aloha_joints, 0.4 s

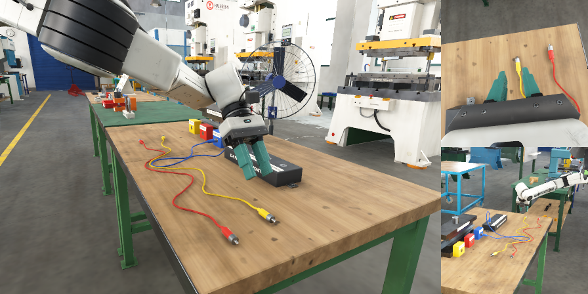R joints 84 77 -111 107 44 -101 -46, 691 -416 87, -16 -59 -79, -97 26 1, 34. Torso joints 453. Base. Camera 248 -726 295, 70 66 -28, 69 -72 1
[1.474, 1.348, -1.940, 1.874, 0.769, -1.759, -0.806, 0.36, 0.453, 0.000, 0.000, 0.000]

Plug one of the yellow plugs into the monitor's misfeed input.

[1.502, 1.327, -1.960, 1.806, 0.746, -1.703, -0.824, 0.36, 0.453, 0.000, 0.000, 0.000]
